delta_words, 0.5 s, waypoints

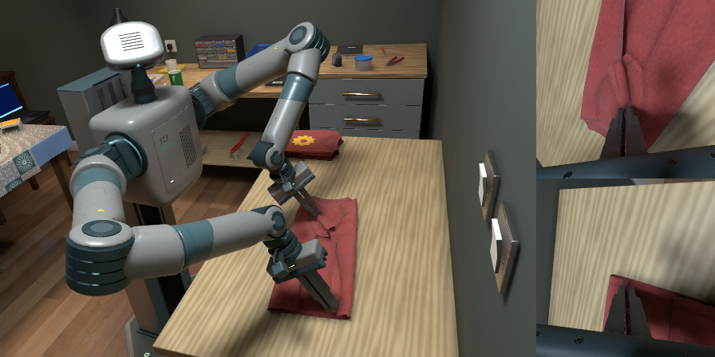R 67 748 672, 49 87 -11, -84 50 19, 4. L 68 738 1024, 47 87 16, -82 50 -28, 4. Base. Camera 1572, -5 51 86, 99 10 0

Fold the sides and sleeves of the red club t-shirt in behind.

R left 1 down 2 near 1 tipaway 2 tipleft 9 open 15 L left 1 down 1 near 1 tipnear 3 tipleft 8 open 15 B500500500
